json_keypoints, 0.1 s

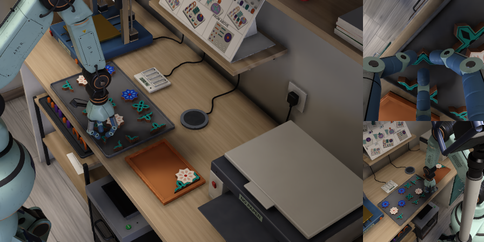R 336 -13 40, 0 0 -100, 97 25 0, 20, tips 0 -18 147, 16 9 147, -16 9 147. Base. Camera -239 -1265 1372, 43 59 -68, 82 -57 3
{"arm": {"points": [336.3, -13.5, 160.0, 316.6, -18.1, 40.0, 355.7, -8.1, 40.0], "thumb": [0.0, -18.4, 146.5], "index": [15.5, 8.8, 146.5], "middle": [-15.7, 9.2, 146.9]}, "base": [0.0, 0.0, 0.000]}

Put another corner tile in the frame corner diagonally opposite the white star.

{"arm": {"points": [336.3, -13.9, 147.0, 316.6, -18.8, 27.0, 356.1, -8.3, 27.0], "thumb": [0.0, -18.5, 146.6], "index": [15.5, 9.5, 146.4], "middle": [-16.2, 9.4, 146.7]}, "base": [0.0, 0.1, 0.000]}
